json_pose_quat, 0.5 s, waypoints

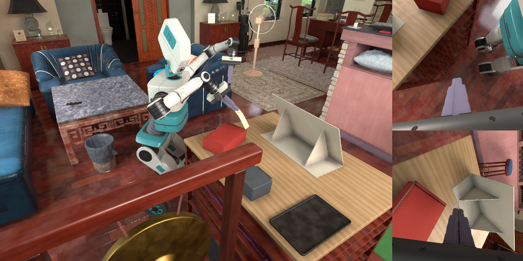R 489 -205 1057, 70 18 -69, 70 0 72, 0. L 402 203 1059, 0 -31 -95, -100 0 0, 0. Base. Camera 558 -1444 1680, -20 83 -53, 97 23 0
{"right": {"position": [0.489, -0.205, 1.057], "rotation": [0.216, 0.624, 0.674, 0.331], "gripper": 0.000}, "left": {"position": [0.402, 0.203, 1.059], "rotation": [0.110, 0.699, -0.698, 0.111], "gripper": 0.000}, "base": [0.000, 0.000, 0.000]}

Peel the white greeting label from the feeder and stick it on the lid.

{"right": {"position": [0.489, -0.206, 1.057], "rotation": [0.218, 0.627, 0.671, 0.330]}, "left": {"position": [0.402, 0.202, 1.059], "rotation": [0.110, 0.699, -0.698, 0.112], "gripper": 0.001}, "base": [-0.062, 0.009, -0.290]}
